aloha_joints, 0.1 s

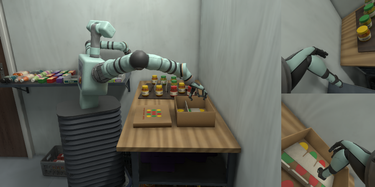R joints 113 95 -117 99 87 -54 76, 547 -474 106, 0 0 -100, 91 -42 0, 39, tips 13 4 100, 13 74 98, 5 37 62. L joints 89 111 -77 117 98 -68 69, 475 434 172, 0 0 -100, -97 -25 0, 81, tips 13 10 103, 18 -89 104, 3 -90 105. Torso joints 209. Base. Camera -169 -1490 546, 32 89 -31, 93 -35 -4
[1.547, 1.938, -1.339, 2.048, 1.711, -1.185, 1.196, 1.00, 0.013, 0.010, 0.103, 0.018, -0.089, 0.104, 0.003, -0.090, 0.105, 1.972, 1.661, -2.051, 1.727, 1.518, -0.945, 1.330, 0.49, 0.013, 0.004, 0.100, 0.013, 0.074, 0.098, 0.005, 0.037, 0.062, 0.209, 0.000, 0.000, 0.000]

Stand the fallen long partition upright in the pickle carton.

[1.546, 1.938, -1.339, 2.048, 1.710, -1.185, 1.196, 1.00, 0.013, 0.010, 0.103, 0.018, -0.089, 0.104, 0.003, -0.090, 0.105, 1.968, 1.661, -2.051, 1.728, 1.513, -0.941, 1.333, 0.50, 0.012, 0.003, 0.097, 0.013, 0.075, 0.097, 0.005, 0.037, 0.063, 0.209, 0.000, 0.000, 0.000]
